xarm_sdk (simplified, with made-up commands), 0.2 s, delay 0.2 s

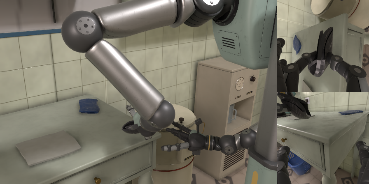R 225 237 840, 56 83 -1, 83 -56 0, 126, tips 0 -76 144, 23 102 130, 0 74 147, -23 103 129. L 204 358 930, 83 -18 -53, -55 -16 -82, 8, tips 0 12 143, 23 -78 145, 0 -13 148, -23 -81 144. Camera -634 701 1393, 87 -34 -34, -37 -93 0
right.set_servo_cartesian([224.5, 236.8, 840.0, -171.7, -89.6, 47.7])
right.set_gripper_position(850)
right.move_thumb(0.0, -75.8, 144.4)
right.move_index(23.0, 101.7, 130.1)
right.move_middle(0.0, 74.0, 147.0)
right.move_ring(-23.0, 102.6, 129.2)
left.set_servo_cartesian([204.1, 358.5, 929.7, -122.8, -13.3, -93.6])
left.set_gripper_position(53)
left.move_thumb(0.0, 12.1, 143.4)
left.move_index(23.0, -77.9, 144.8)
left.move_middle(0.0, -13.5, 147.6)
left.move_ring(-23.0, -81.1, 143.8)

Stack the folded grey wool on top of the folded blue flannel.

right.set_servo_cartesian([224.7, 236.9, 840.0, -169.7, -89.5, 45.7])
right.move_thumb(0.0, -75.9, 144.3)
right.move_index(23.0, 104.1, 127.4)
right.move_middle(0.0, 74.3, 147.2)
right.move_ring(-23.0, 102.2, 129.1)
left.set_servo_cartesian([204.9, 358.5, 941.0, -122.6, -13.3, -93.7])
left.set_gripper_position(0)
left.move_thumb(0.0, 2.3, 139.6)
left.move_index(23.0, -78.5, 145.1)
left.move_middle(0.0, 8.4, 137.3)
left.move_ring(-23.0, -78.1, 144.8)
